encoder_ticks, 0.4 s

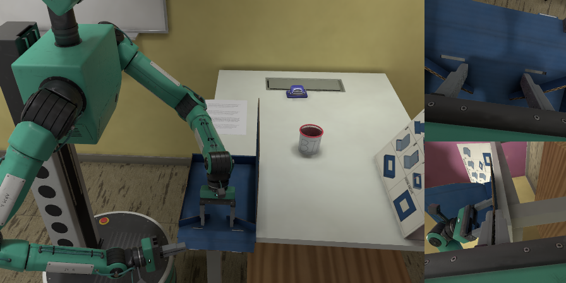R joints -35 33 -9 107 18 24 94, 403 -295 1, 94 35 0, 0 -1 -100, 2. L joints 49 -1 -75 78 54 -75 -19, 509 -196 18, -1 -34 -94, -100 1 0, 85. Torso joints 628. Base. Camera 590 -1125 1030, -8 80 -59, 100 8 -2
1649,2425,1941,3266,2250,2324,3113,2,2611,2034,1199,2930,2658,1193,1827,85,628,0,0,2048

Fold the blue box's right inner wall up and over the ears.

1652,2393,1937,3277,2229,2305,3102,0,2605,2060,1201,2953,2664,1192,1823,85,627,0,0,2048
